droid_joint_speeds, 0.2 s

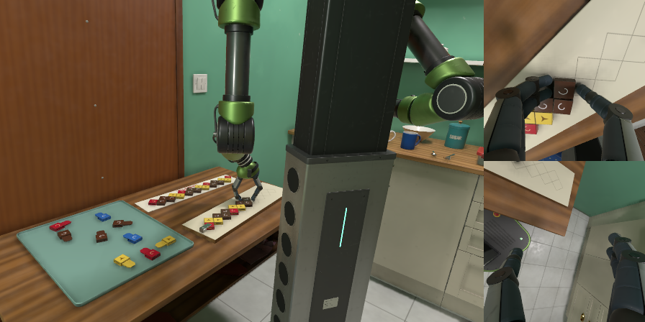R joints -8 -56 141 19 -85 30, 202 -179 215, 56 0 -83, 72 -49 48, 126, tips 0 -75 146, 12 74 147, -12 74 147. L joints -14 -15 92 41 -77 86, 325 86 33, 0 0 -100, -15 -99 0, 37, tips 0 28 145, 12 -27 147, -12 -26 146. Torso joints 799. Base. Camera -775 474 570, 90 -30 -31, -30 -95 5

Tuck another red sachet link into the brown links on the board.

[0.00, 0.00, 0.00, 0.00, 0.00, 0.00, 0.00, 0.000, 0.000, 0.000, 0.000, 0.000, 0.000, 0.000, 0.000, 0.000, 0.00, -0.03, 0.14, -0.02, -0.08, 0.07, 0.70, 0.000, 0.005, 0.000, 0.000, -0.005, 0.000, 0.000, -0.005, 0.000, 0.000, 0.000, 0.000, 0.00]
